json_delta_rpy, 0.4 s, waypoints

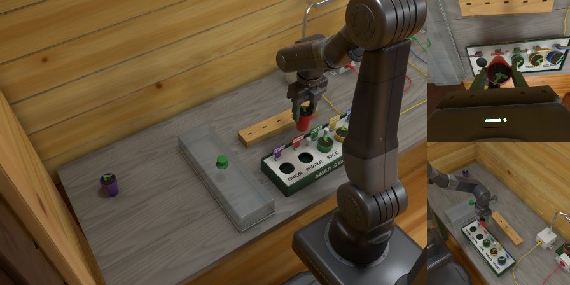R 419 -101 216, 1 0 -100, 1 -100 0, 52. Base. Camera -254 555 1077, 61 -31 -73, -51 -86 -6

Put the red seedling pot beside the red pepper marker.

{"arm": {"position": {"x": -38.8, "y": 1.0, "z": -48.5}, "rotation": {"roll": 0.1, "pitch": 0.0, "yaw": -0.1}, "grip": 0.45}, "base": {"forward": -0.4, "left": -0.3, "turn_left": 0.0}}
